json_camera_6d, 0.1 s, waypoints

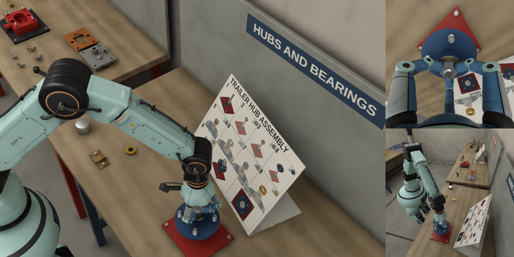R 14 237 1291, 1 67 74, 52 -64 57, 23, tips 0 -21 131, 15 10 132, -16 9 132. Base. Camera 1242, -1 -67 -75
{"arm": {"position": [0.014, 0.237, 1.291], "rotation": [-0.851, -0.383, 0.359, 0.525, -0.636, 0.566], "gripper": 0.023, "thumb": [0.000, -0.021, 0.131], "index": [0.015, 0.010, 0.132], "middle": [-0.016, 0.009, 0.132]}, "base": [0.000, 0.000, 0.000]}

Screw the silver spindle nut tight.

{"arm": {"position": [0.014, 0.240, 1.288], "rotation": [-0.071, -0.741, 0.667, 0.997, -0.064, 0.035], "gripper": 0.008, "thumb": [0.000, -0.005, 0.121], "index": [-0.007, -0.005, 0.111], "middle": [0.008, -0.004, 0.111]}, "base": [0.000, 0.000, 0.000]}
